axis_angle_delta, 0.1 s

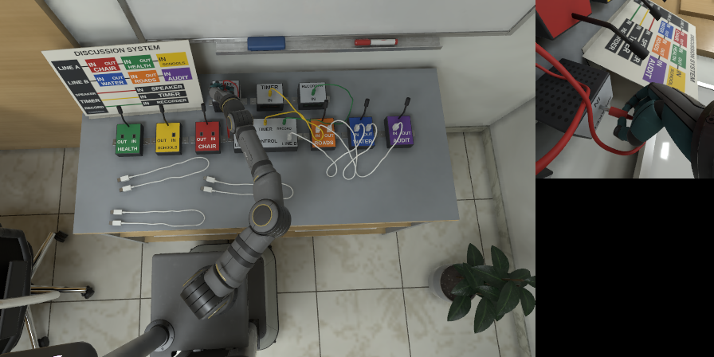R 711 -51 127, 78 -26 -57, 35 94 4, 2, tips 13 28 90, 15 47 91, 5 38 53. Base. Camera 117 -148 1280, 23 -3 -97, -4 -100 2

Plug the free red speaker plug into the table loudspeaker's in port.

position: -0.1 -0.2 -0.8; rotation: -0.66 0.74 -0.10 0.1; gripper: 0.0; thumb: 0.4 1.9 -1.1; index: 0.4 -1.7 -1.1; middle: 0.0 0.0 0.0
base: 0.0 0.0 0.0
